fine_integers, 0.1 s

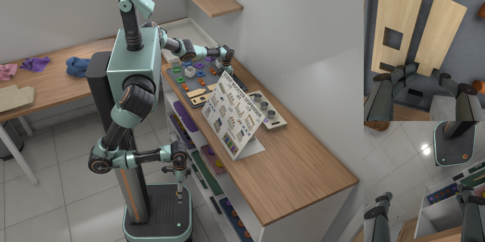R 206 -280 91, 0 -11 -99, 9 99 -11, 126, tips 0 -75 146, 12 74 147, -12 74 147. L 483 575 23, 0 0 -100, -65 76 0, 36, tips 0 27 146, 12 -25 147, -12 -26 147. Base. Camera 279 -1066 1315, -4 71 -71, 100 1 -6
20559,-27951,9133,1358,31244,-1752,12610,0,-7489,14558,1152,7366,14673,-1151,7366,14673,48303,57498,2301,10945,-29415,-48,3565,0,2700,14570,1152,-2549,14673,-1151,-2601,14656,0,0,0

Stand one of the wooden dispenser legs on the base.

20572,-27939,9134,1359,31248,-1742,12610,0,-7487,14560,1151,7360,14675,-1151,7360,14675,48314,57529,2278,10946,-29422,-63,2758,0,2200,14570,1152,-2099,14673,-1151,-2151,14656,8,-5,1
